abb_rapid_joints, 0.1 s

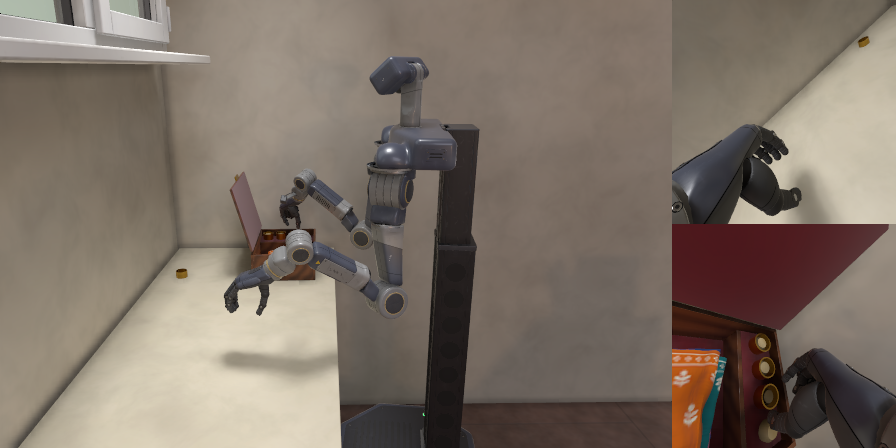R joints 26 24 -10 101 -19 -92 7, 475 -407 936, -15 -22 -97, 83 -55 0, 28, tips 15 17 124, 15 77 126, 6 43 74, -10 40 66, -21 39 59. L joints 70 11 -40 115 29 -80 -24, 448 338 932, 18 -1 -98, -98 3 -18, 49, tips 15 -15 125, 21 -79 125, 4 -79 125, -13 -80 121, -28 -82 109. Torso joints 615. Base. Camera 71 1542 1542, 11 -95 -29, -99 -12 0
T_ROB_R: MoveAbsJ [25.8,24.0,-10.3,101.3,-18.6,-92.1,7.1], vmax, fine, tool0;
T_ROB_R: g_MoveTo 28.4;
T_ROB_R: Set_thumb [14.8,16.6,124.5];
T_ROB_R: Set_index [14.7,76.7,125.6];
T_ROB_R: Set_middle [6.4,43.3,74.2];
T_ROB_R: Set_ring [-10.2,40.5,66.1];
T_ROB_R: Set_little [-21.3,39.0,59.3];
T_ROB_L: MoveAbsJ [70.5,10.5,-39.8,114.9,29.1,-79.9,-24.3], vmax, fine, tool0;
T_ROB_L: g_MoveTo 49.5;
T_ROB_L: Set_thumb [15.1,-14.6,124.5];
T_ROB_L: Set_index [21.1,-79.1,125.3];
T_ROB_L: Set_middle [4.3,-79.1,125.3];
T_ROB_L: Set_ring [-12.7,-79.8,121.4];
T_ROB_L: Set_little [-27.7,-82.0,108.9];
Set_torso [614.7];
Set_base [0.0,0.0,0.0];

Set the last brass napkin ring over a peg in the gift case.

T_ROB_R: MoveAbsJ [24.4,24.4,-11.1,102.5,-19.6,-94.2,7.6], vmax, fine, tool0;
T_ROB_R: g_MoveTo 28.2;
T_ROB_R: Set_thumb [14.7,16.2,124.5];
T_ROB_R: Set_index [14.8,77.5,125.6];
T_ROB_R: Set_middle [6.4,43.2,73.6];
T_ROB_R: Set_ring [-10.3,40.2,65.6];
T_ROB_R: Set_little [-21.5,38.9,58.8];
T_ROB_L: g_MoveTo 49.3;
T_ROB_L: Set_thumb [15.2,-15.2,124.5];
T_ROB_L: Set_index [21.1,-78.4,125.3];
T_ROB_L: Set_middle [4.3,-78.4,125.3];
T_ROB_L: Set_ring [-12.7,-79.2,121.4];
T_ROB_L: Set_little [-27.6,-81.8,109.3];
